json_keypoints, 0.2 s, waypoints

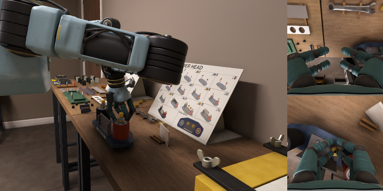R 362 -21 72, 19 10 -98, 45 -89 0, 7, tips 19 -11 131, 19 11 131, -19 11 130, -19 -11 131. L 423 262 205, 0 -1 -100, 2 -100 1, 24, tips 19 20 109, 19 -20 109, -19 -19 109, -19 20 109. Base. Camera 62 -745 334, 46 86 -21, 88 -47 3
{"right": {"points": [339.3, -32.8, 189.4, 355.5, -8.9, 72.1, 367.6, -32.8, 72.0], "thumb": [18.7, -11.5, 131.2], "index": [18.6, 11.5, 130.8], "middle": [-18.6, 11.0, 130.5], "ring": [-18.6, -11.3, 130.5]}, "left": {"points": [422.7, 262.7, 325.1, 423.0, 240.0, 205.3, 422.3, 283.7, 205.0], "thumb": [18.6, 19.9, 109.2], "index": [18.6, -20.0, 109.4], "middle": [-18.6, -19.5, 109.1], "ring": [-18.6, 19.5, 109.3]}, "base": [0.0, 0.0, 0.000]}

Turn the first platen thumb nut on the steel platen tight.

{"right": {"points": [343.8, -27.5, 184.9, 366.2, -18.7, 66.6, 360.4, -44.7, 66.5], "thumb": [19.1, -11.7, 131.0], "index": [18.6, 11.7, 130.9], "middle": [-18.6, 12.1, 131.9], "ring": [-18.6, -12.3, 132.6]}, "left": {"points": [423.0, 262.4, 325.3, 423.4, 239.6, 205.5, 422.7, 283.6, 205.2], "thumb": [18.6, 20.1, 109.2], "index": [18.6, -20.2, 109.3], "middle": [-18.6, -19.4, 109.2], "ring": [-18.6, 19.5, 109.4]}, "base": [0.0, -0.1, 0.000]}
